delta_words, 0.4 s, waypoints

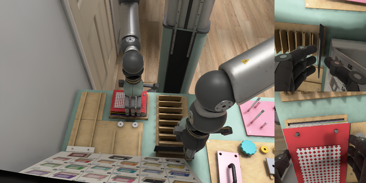R -25 734 467, -1 100 -3, -7 -3 -100, 106, tips 0 -65 145, 23 59 147, 0 59 147, -23 59 147. L 144 610 232, 1 99 12, -7 12 -99, 15, tips 0 17 145, 23 -15 147, 0 -15 146, -23 -15 147. Base. Camera 783, -1 82 58, 100 2 0

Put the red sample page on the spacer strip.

R right 0 open 20t500490500i500539486m500514500r500539486 L right 0 open 1t500500500i500500500m500500501r500500500 B500500500
